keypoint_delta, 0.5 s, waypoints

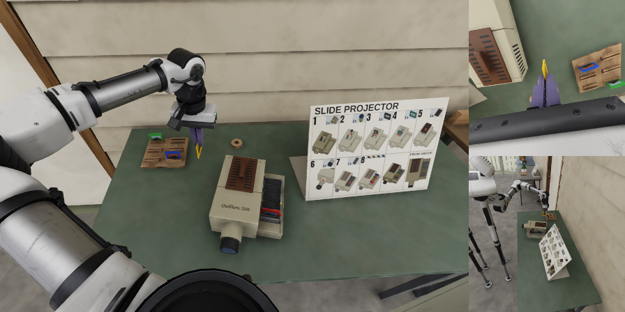R -105 440 456, -1 100 1, -99 -1 11, 2. Base. Camera 620, 0 74 67, 100 0 0

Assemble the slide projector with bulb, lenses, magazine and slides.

R595487444494500511509501486 B500500500
